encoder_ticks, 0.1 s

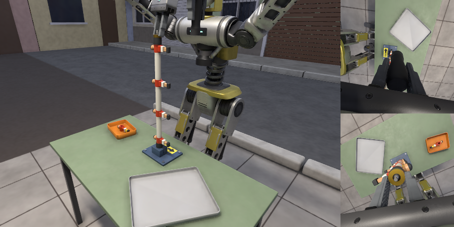R joints 127 14 -85 106 115 -96 -77, 328 2 1178, 24 -4 -97, -17 -99 0, 30. L joints 145 46 -109 100 -49 105 140, 356 213 1236, 0 0 -100, 100 -5 0, 31. Torso joints 425. Base. Camera 859 662 1224, -61 -68 -41, -75 67 1
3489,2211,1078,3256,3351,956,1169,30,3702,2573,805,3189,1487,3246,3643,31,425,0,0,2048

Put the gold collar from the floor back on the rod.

3488,2211,1078,3257,3350,957,1169,25,3702,2573,805,3189,1488,3246,3643,21,425,0,0,2048
